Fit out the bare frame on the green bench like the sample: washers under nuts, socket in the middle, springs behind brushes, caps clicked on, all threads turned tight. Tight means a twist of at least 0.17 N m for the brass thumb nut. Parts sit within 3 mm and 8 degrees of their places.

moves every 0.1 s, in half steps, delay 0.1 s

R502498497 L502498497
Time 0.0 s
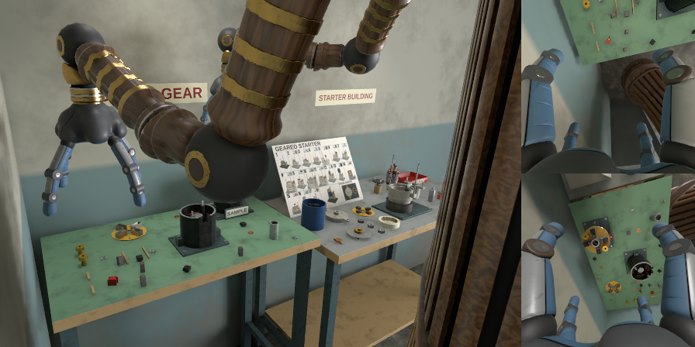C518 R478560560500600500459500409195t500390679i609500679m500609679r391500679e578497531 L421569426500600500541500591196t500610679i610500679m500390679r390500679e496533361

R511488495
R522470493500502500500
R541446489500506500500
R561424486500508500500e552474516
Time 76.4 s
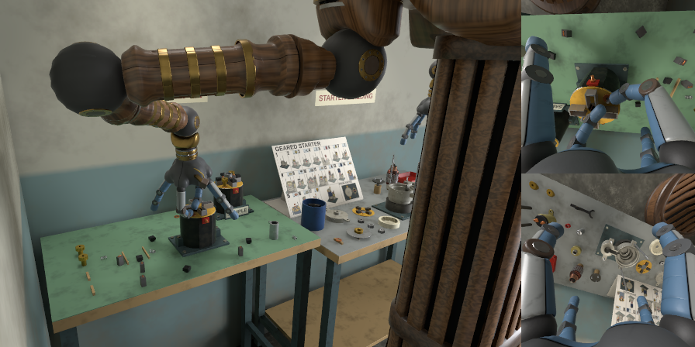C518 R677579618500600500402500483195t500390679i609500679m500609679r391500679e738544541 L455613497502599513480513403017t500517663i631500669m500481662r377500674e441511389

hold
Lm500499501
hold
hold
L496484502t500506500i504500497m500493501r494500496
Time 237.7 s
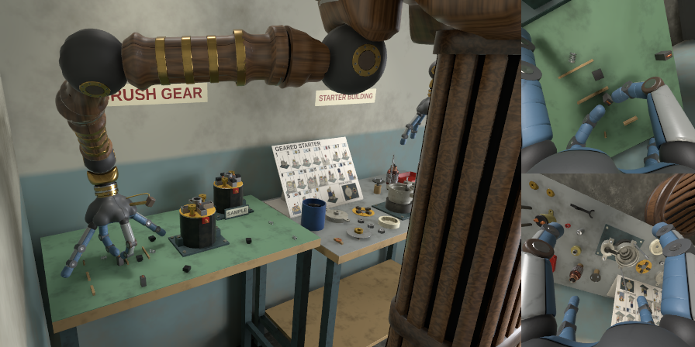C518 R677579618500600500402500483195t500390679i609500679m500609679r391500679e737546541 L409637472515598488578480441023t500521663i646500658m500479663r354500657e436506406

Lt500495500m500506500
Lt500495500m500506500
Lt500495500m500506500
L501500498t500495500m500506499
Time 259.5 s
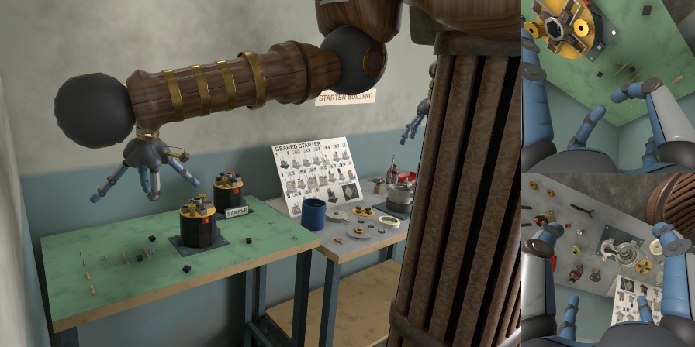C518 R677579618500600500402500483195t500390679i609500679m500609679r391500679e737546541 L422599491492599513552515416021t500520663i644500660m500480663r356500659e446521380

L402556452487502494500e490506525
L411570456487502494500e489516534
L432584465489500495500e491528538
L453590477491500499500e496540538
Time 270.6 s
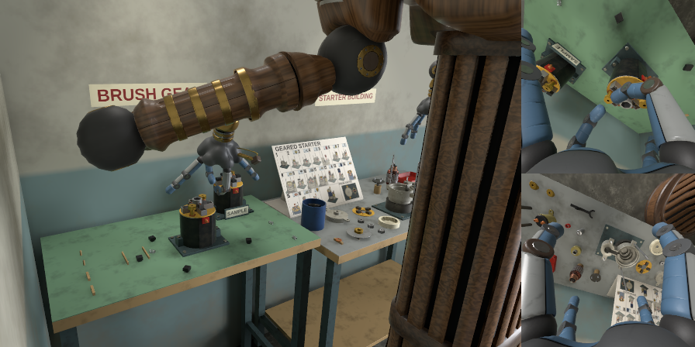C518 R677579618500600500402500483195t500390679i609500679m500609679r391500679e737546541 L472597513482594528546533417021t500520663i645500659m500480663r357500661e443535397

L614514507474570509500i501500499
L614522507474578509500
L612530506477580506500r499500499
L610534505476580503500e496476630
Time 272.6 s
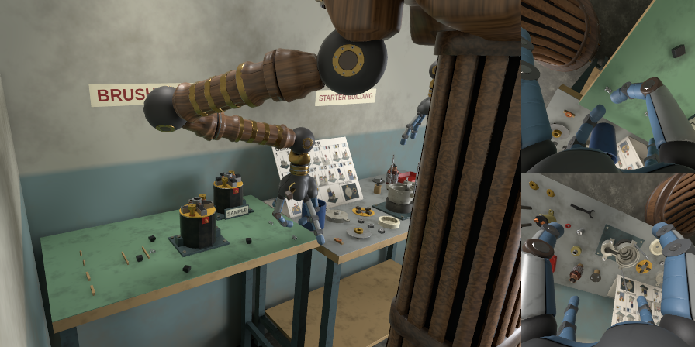C518 R677579618500600500402500483195t500390679i609500679m500609679r391500679e737546541 L535632517500600500410500457021t500520663i646500658m500480663r354500657e448533468

L498550499
L498544499
L499528497t500497500m500503500
L501512496t500495500m500505500
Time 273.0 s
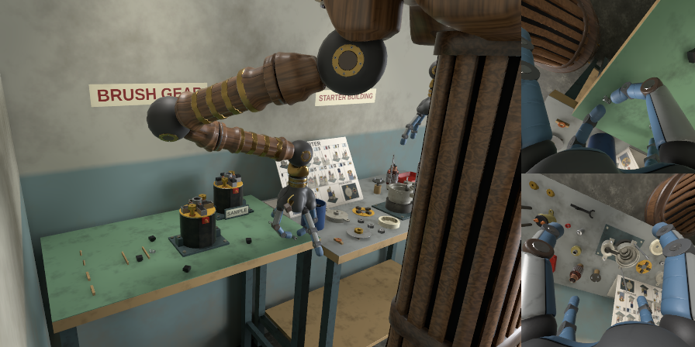C518 R677579618500600500402500483195t500390679i609500679m500609679r391500679e737546541 L535642517500600499410500456021t500520663i646500658m500480663r354500657e449538468

L499502497t500495500m500505500
Lt500495500m500505500
Lt500495500m500505500
Lt500495500m500505500
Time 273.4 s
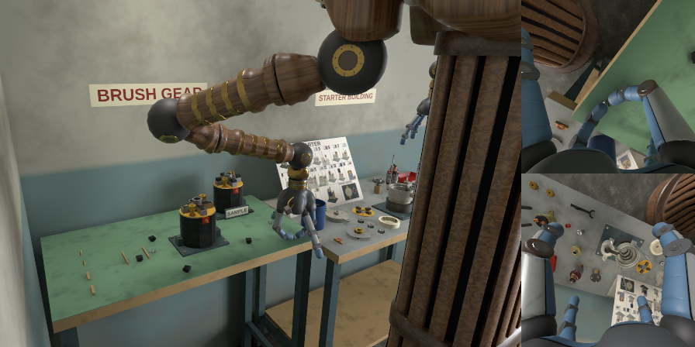C518 R677579618500600500402500483195t500390679i609500679m500609679r391500679e737546541 L535642517500600500410500456009t500514663i646500658m500485663r354500657e450539467

L499500497t500495500m500505500
Lt500499499m500502498
Lt500497497i495500504m500505495r505500504
Lt500497496i493500506m500506494r507500506
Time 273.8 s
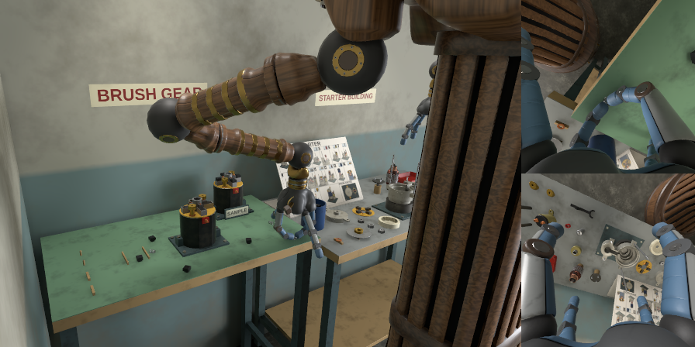C518 R677579618500600500402500483195t500390679i609500679m500609679r391500679e737546541 L535642517500600500410500456004t500511664i646500658m500488664r354500658e450539467

Lt500496497i492500506m500506496r508500506
Li492500506r508500506
Li492500506r508500506
Li492500505r508500505
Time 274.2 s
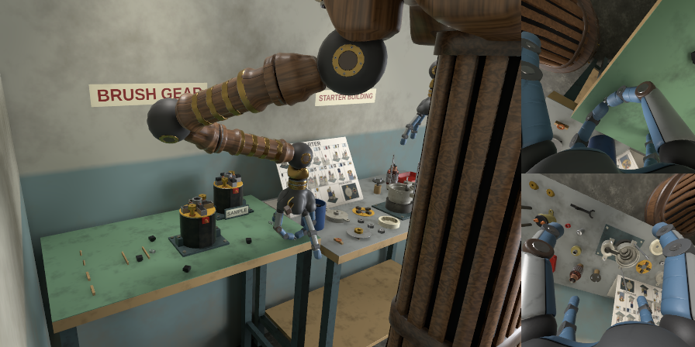C518 R677579618500600500402500483195t500390679i609500679m500609679r391500679e737546541 L535642517500600500410500456004t500511663i636500665m500487663r363500665e450539467

Li492500505r508500505
L499498497i492500505r508500505
L499490497i493500504r508500505
L499478497i493500504r508500505
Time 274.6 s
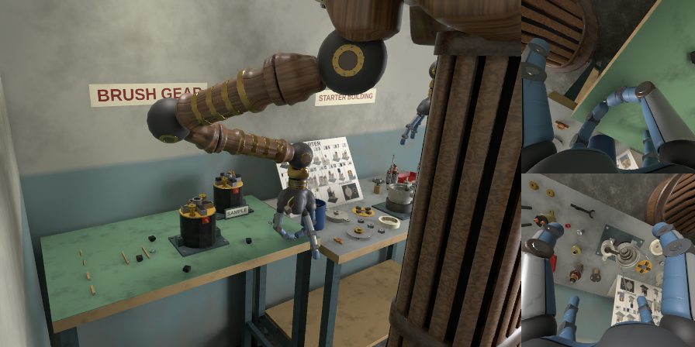C518 R677579618500600500402500483195t500390679i609500679m500609679r391500679e737546541 L535642517500600500410500456004t500511663i627500671m500487663r371500670e450539467

L491458496r507500504
L476440493499498502500
L450426485495496507500e476436486
L427420479492496512500e471416482
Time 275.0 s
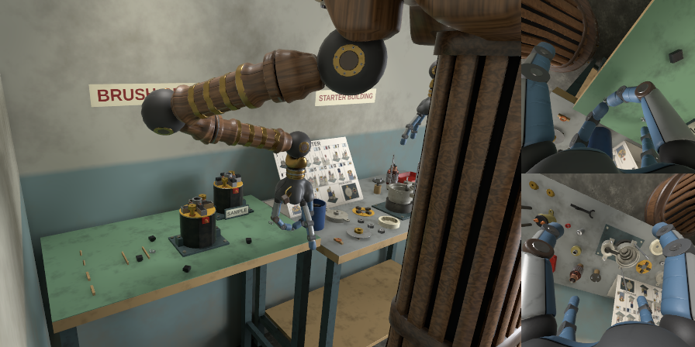C518 R677579618500600500402500483195t500390679i609500679m500609679r391500679e737546541 L531632516499600499411498455004t500511663i622500674m500487663r379500674e447534466

L412424473491496513500
L403434472490494515500
L397442471490494515500
L394448471490494515500
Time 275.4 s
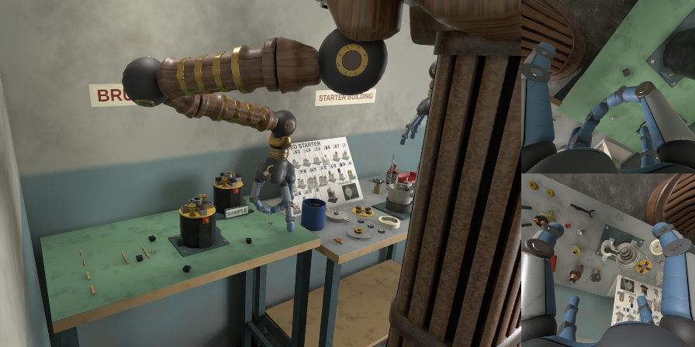C518 R677579618500600500402500483195t500390679i609500679m500609679r391500679e737546541 L511616511489599493413487452004t500511663i622500674m500487663r379500675e440516458

L391454469491494516500e483426450
Re498500503 L389458470491494516500e488430450
L388464469491494516500e491436450
L388472469493494514500
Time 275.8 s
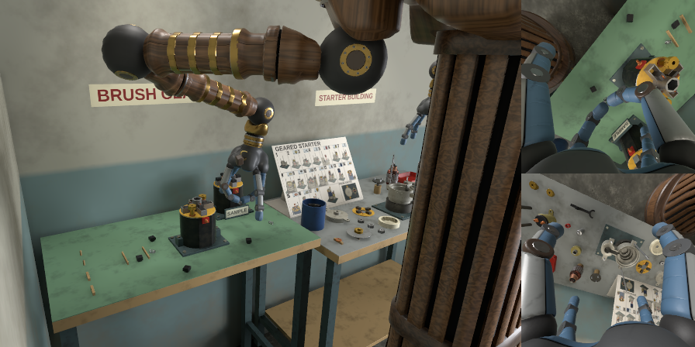C518 R677579618500600500402500483195t500390679i609500679m500609679r391500679e737546541 L487606505479597486417475450004t500511663i622500674m500487663r379500675e436501446

L392482470494496513500
L404494471496498509500
L439512480
L472526491
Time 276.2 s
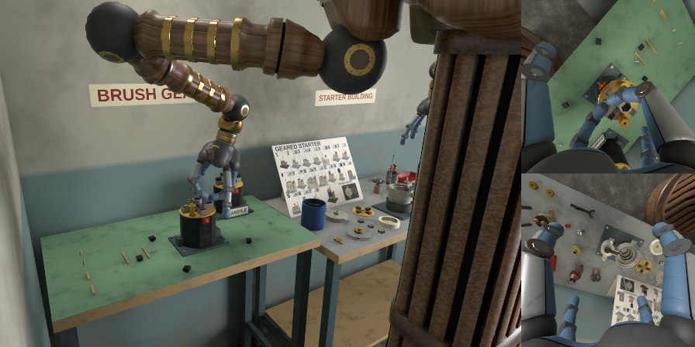C518 R677579618500600500402500483195t500390679i609500679m500609679r391500679e737546540 L465603499472594482421467449004t500511663i622500674m500487663r379500675e435492433

L494524498499500502500
L500514500e499504512
L501506498
hold
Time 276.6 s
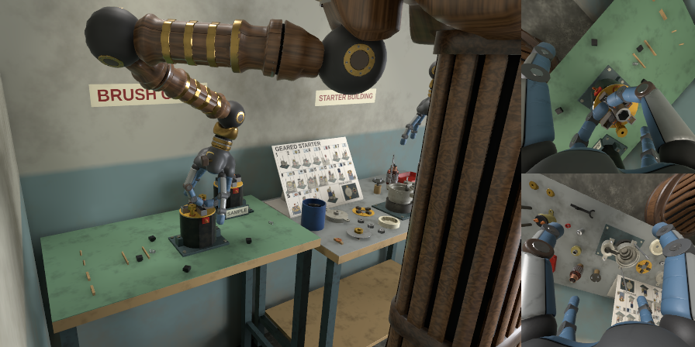C518 R677579618500600500402500483195t500390679i609500679m500609679r391500679e737546541 L463608499472594481421466449004t500511663i622500674m500487663r379500675e435494433

hold
hold
hold
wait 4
L500504500
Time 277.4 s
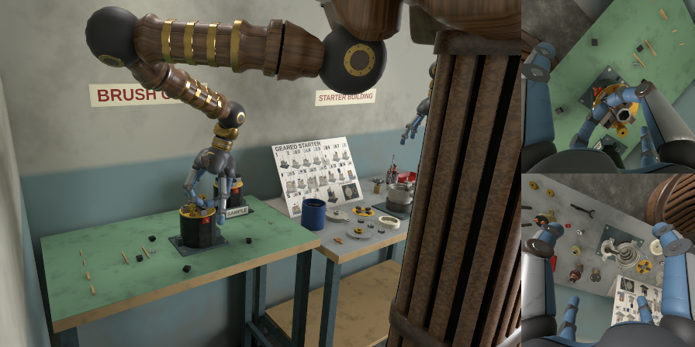C518 R677579618500600500402500483195t500390679i609500679m500609679r391500679e737546541 L463608499471594481421466449004t500511663i622500674m500487663r379500675e435494433

L499508502
L499508502502500501500
L500506500
L499504497
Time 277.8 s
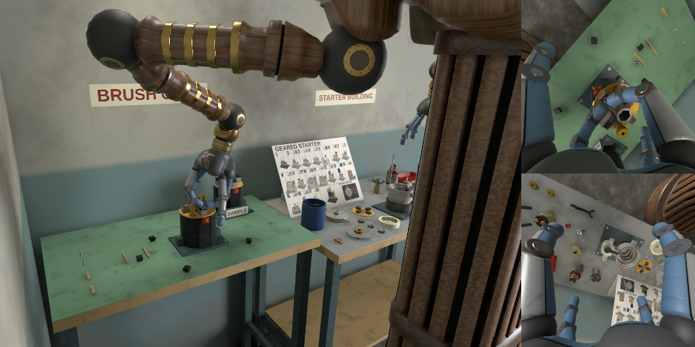C518 R677579618500600500402500483195t500390679i609500679m500609679r391500679e737546541 L463609500471594482421466449004t500511663i622500674m500487663r379500675e435495434

hold
L499500497
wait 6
Lt500497498m500505497
Lt500499499m500502499
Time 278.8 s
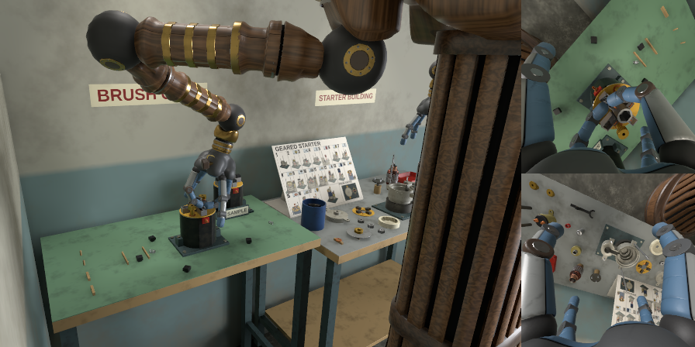C518 R677579618500600500402500483195t500390679i609500679m500609679r391500679e737546541 L463610500471594482421466449004t500511663i622500674m500487663r379500675e435495434

Lt500501500m500499500
hold
Lt500503500m500497500
Lt500503500m500497500
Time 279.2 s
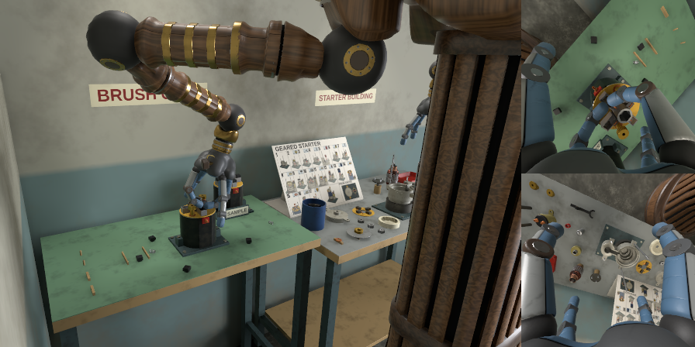C518 R677579618500600500402500483195t500390679i609500679m500609679r391500679e737546541 L463610500471594482421466449005t500512663i622500674m500487663r379500675e435495434

Lt500504500m500497500
hold
Lt500503501
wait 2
L499482497t500508501i508500496m500495500r492500495
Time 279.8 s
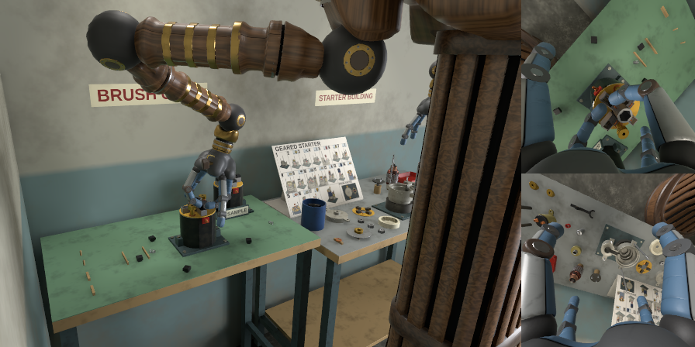C518 R677579618500600500402500483195t500390679i609500679m500609679r391500679e737546541 L463610500471594482421466449012t500515662i622500674m500484663r379500675e435495434

L501460498t500512501i515500491m500492500r484500490
L510440507t500509500i516500489r482500488
L525434520499506497500t500502500i515500489r484500489e505458518
L553458543497522491500i511500491r489500492e506478548
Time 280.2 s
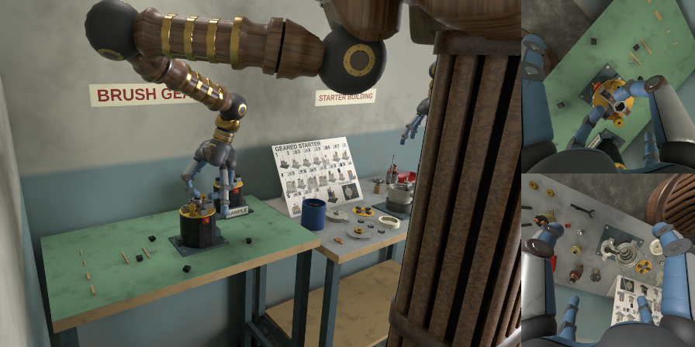C518 R677579618500600500402500483195t500390679i609500679m500609679r391500679e737546541 L464600501471594482421466449030t500526663i636500666m500477663r364500665e435491433

L575492564494540484500r493500495e509508576
L586516573493554478500i504500497e510528584
L586522573494560477500r499500499e510530577
L585528570497562476500i501500499r498500498e514540572
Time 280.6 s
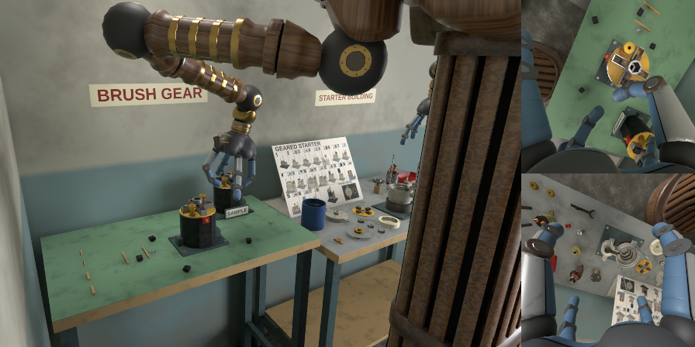C518 R677579618500600500402500483195t500390679i609500679m500609679r391500679e737546541 L481599515478597486405475480029t500524663i645500658m500476663r356500659e437490447

L585534568499562477500e514542568
L583540566503564478500e520546567
Re498500503 L580546564505564479500e522546563
L576556562505562482500e523554559
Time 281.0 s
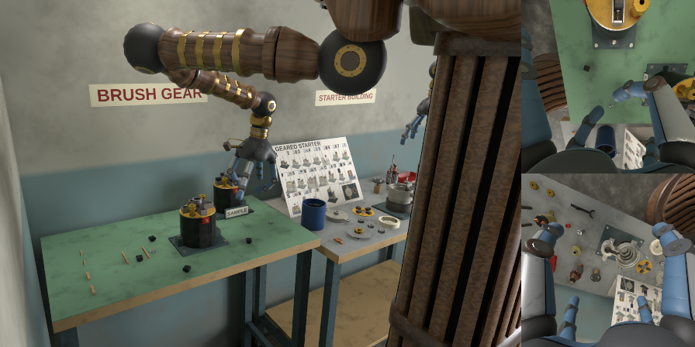C518 R677579618500600500402500483195t500390679i609500679m500609679r391500679e737546541 L500607531489599493404491527029t500524663i645500658m500476663r356500659e441498463

L569560559507560483500e523552552
L554566544507548486500
L537568530507532490500
L520558514506516495500
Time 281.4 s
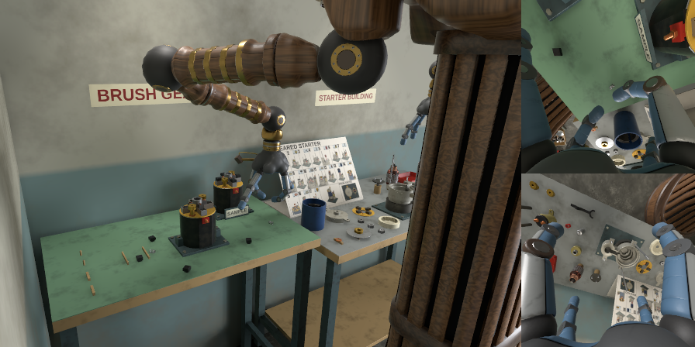C518 R677579618500600500402500483195t500390679i609500679m500609679r391500679e737546541 L514621543499600498422501562029t500524663i645500657m500476663r356500659e446509475

L506542502
L498526499
L499514497502500501500
hold
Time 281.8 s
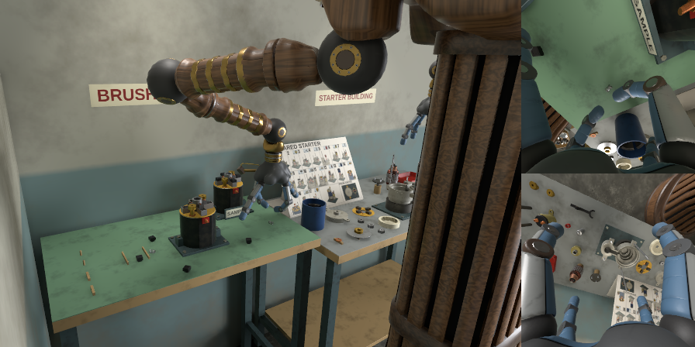C518 R677579618500600500402500483195t500390679i609500679m500609679r391500679e737546541 L516629545500600499425501566029t500524663i645500657m500476663r356500659e448517477

hold
hold
hold
L499514497501498498500
L498530499501496498500
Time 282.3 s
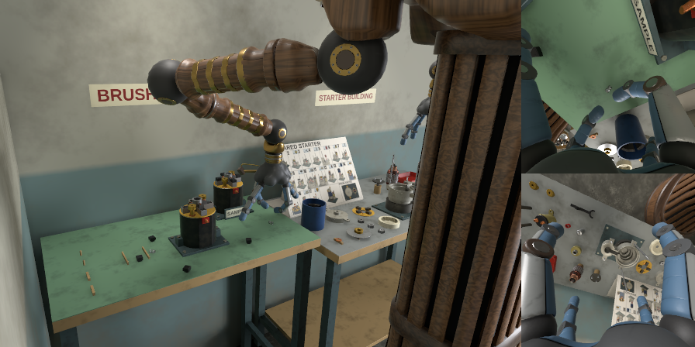C518 R677579618500600500402500483195t500390679i609500679m500609679r391500679e737546541 L516630544500600500425500566029t500524663i645500657m500476663r356500659e448517477

L499544502500494500500e509526508
L499550502500494500500e512530511
L500544500
L499528497t500497500m500503500r498500498
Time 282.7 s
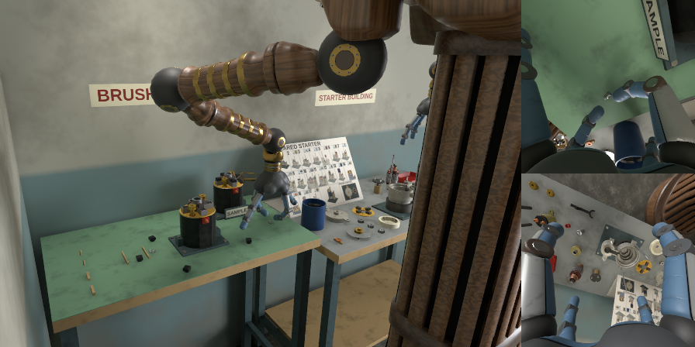C518 R677579618500600500402500483195t500390679i609500679m500609679r391500679e737546541 L516639545500600499422501563029t500524663i646500657m500476663r356500659e450523478

L499512497t500494500m500505500
Lm500505500
Lt500494500m500506500
Lt500494500m500506500
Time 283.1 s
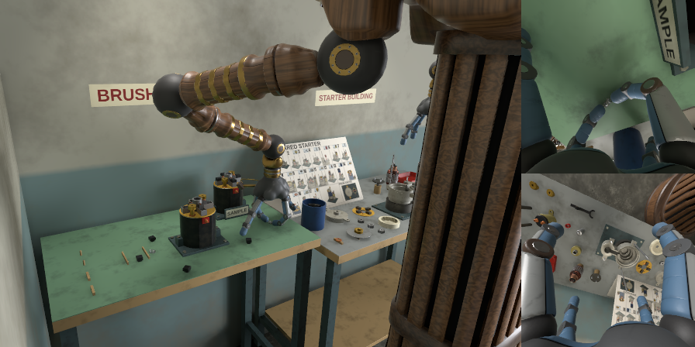C518 R677579618500600500402500483195t500390679i609500679m500609679r391500679e737546541 L516643545500600500422501563020t500519663i646500657m500479663r357500660e451526478

Lt500494500m500506500
Lt500497499m500503499
Lt500498498i499500501m500504497r498500498
Lt500497496i495500504m500506494r502500502
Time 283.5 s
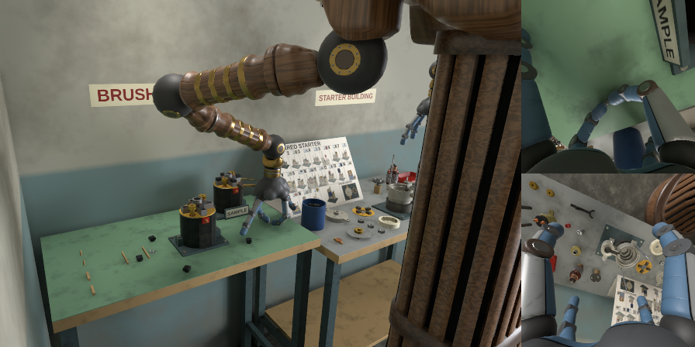C518 R677579618500600500402500483195t500390679i609500679m500609679r391500679e737546541 L516643545500600500422500563012t500515664i646500657m500483665r357500660e451525478

Li493500506m500506495r506500505
Lt500496497i492500506m500506496r507500505
Li492500506r506500505
Li492500506r504500503
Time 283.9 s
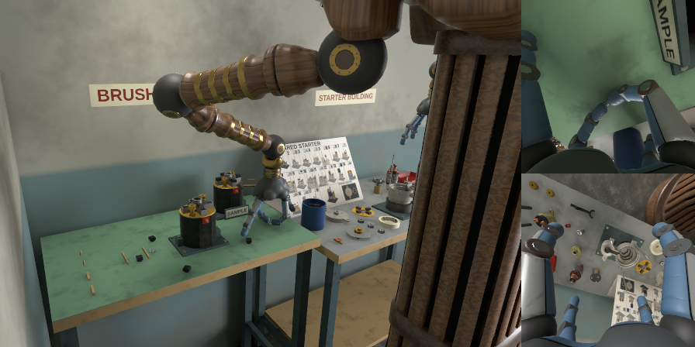C518 R677579618500600500402500483195t500390679i609500679m500609679r391500679e737546541 L516643545500600500422500563011t500515663i639500663m500484663r363500665e451525478

Li492500505
L499490497i492500505
L498480496500498500500i492500505m499506497
L486470488502486501500
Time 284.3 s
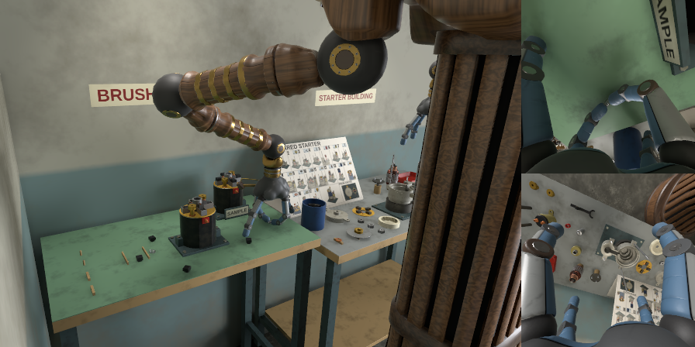C518 R677579618500600500402500483195t500390679i609500679m500609679r391500679e737546541 L516642545500600500422500563011t500515663i630500669m500484663r368500669e450525478

L471464478502472501500i495500503r500500499
L450470463501454498500i495500503e470490441
L433484452499440497500e467496424
L435506453498446499500
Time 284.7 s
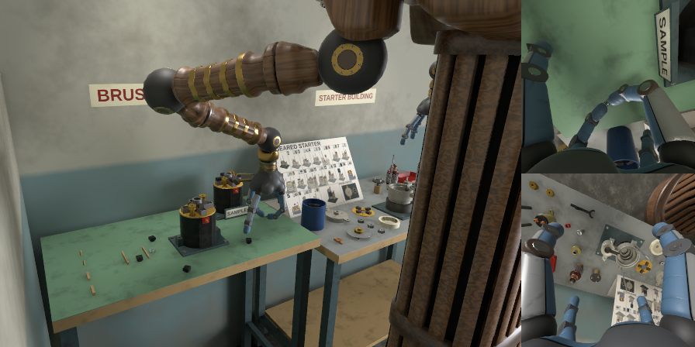C518 R677579618500600500402500483195t500390679i609500679m500609679r391500679e737546541 L510635541500600501411500545011t500515663i624500673m500484663r372500671e446522470

L453524463500460500500
L475532480499478502500
L493528493
L501520498
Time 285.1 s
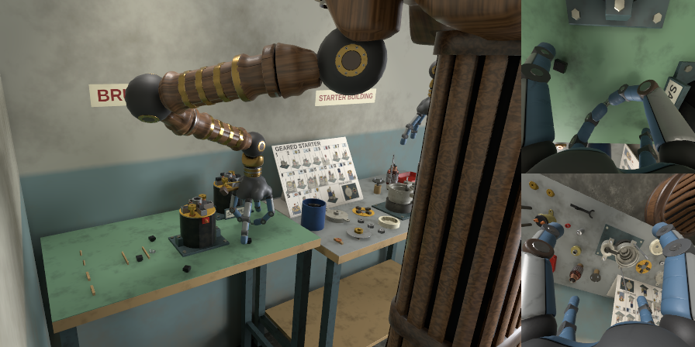C518 R677578618500600500402500483195t500390679i609500679m500609679r391500679e737546541 L499639533501600500401501516011t500515663i621500674m500484663r374500673e442525457

L501514498
hold
hold
hold
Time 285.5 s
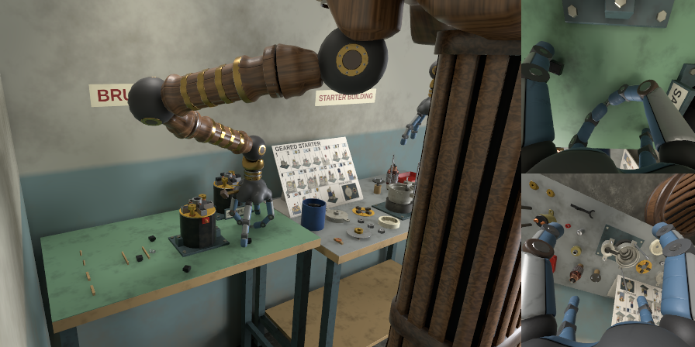C518 R678579618500600500402500483195t500390679i609500679m500609679r391500679e737546541 L499642534500600500401500516011t500515663i623500673m500484663r374500673e442527458

hold
Lt500497498m500505497r494500496
Lt500499499i499500500m500502499r498500499
Lt500501500i500501500m500499500r500500501
Lt500501500i500500501r501500501
